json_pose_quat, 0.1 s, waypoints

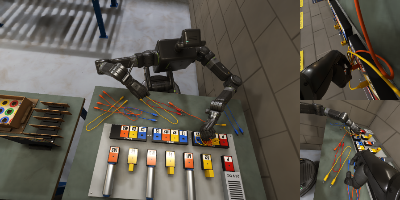R 418 -321 985, -18 19 -97, 71 70 0, 12, tips 17 28 107, 18 66 108, 6 43 74, -10 41 66, -21 39 59. L 762 33 890, 93 8 -37, -7 100 4, 0, tips 12 -42 104, 20 -49 107, 7 -45 63, -10 -43 56, -22 -42 51. Base. Camera 861 -424 1742, -45 16 -88, 20 98 8
{"right": {"position": [0.418, -0.321, 0.985], "rotation": [0.122, -0.383, -0.914, -0.050], "gripper": 0.012, "thumb": [0.017, 0.028, 0.107], "index": [0.018, 0.066, 0.108], "middle": [0.006, 0.043, 0.074], "ring": [-0.010, 0.041, 0.066], "little": [-0.021, 0.039, 0.059]}, "left": {"position": [0.762, 0.033, 0.890], "rotation": [0.561, -0.019, 0.827, 0.036], "gripper": 0.000, "thumb": [0.012, -0.042, 0.104], "index": [0.020, -0.049, 0.107], "middle": [0.007, -0.045, 0.063], "ring": [-0.010, -0.043, 0.056], "little": [-0.022, -0.042, 0.051]}, "base": [0.000, 0.000, 0.000]}

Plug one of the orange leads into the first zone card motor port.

{"right": {"position": [0.419, -0.321, 0.986], "middle": [0.006, 0.044, 0.073], "little": [-0.022, 0.039, 0.059]}, "left": {"position": [0.762, 0.036, 0.872], "rotation": [0.554, -0.018, 0.831, 0.040], "thumb": [0.021, -0.062, 0.090], "index": [0.025, -0.029, 0.090], "middle": [0.007, -0.045, 0.062], "ring": [-0.010, -0.044, 0.055], "little": [-0.021, -0.041, 0.051]}}
